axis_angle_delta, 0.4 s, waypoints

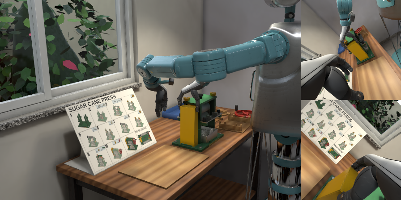R 428 112 196, 0 1 -100, 100 2 0, 70, tips 15 5 125, 21 90 125, 4 90 125. L 406 372 253, 0 0 -100, -35 94 0, 60, tips 15 -9 124, 21 -85 125, 4 -84 125. Base. Camera -343 1433 647, 58 -77 -26, -80 -60 -2

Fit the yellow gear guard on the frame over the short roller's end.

right position: 0.0 0.0 0.0; gripper: 8.9; thumb: 0.0 -1.1 0.0; index: 0.0 1.0 0.0; middle: 0.0 0.8 0.0
left position: 0.0 0.0 0.0; gripper: 6.1; thumb: 0.0 0.0 0.0; index: 0.0 0.0 0.0; middle: 0.0 0.0 0.0
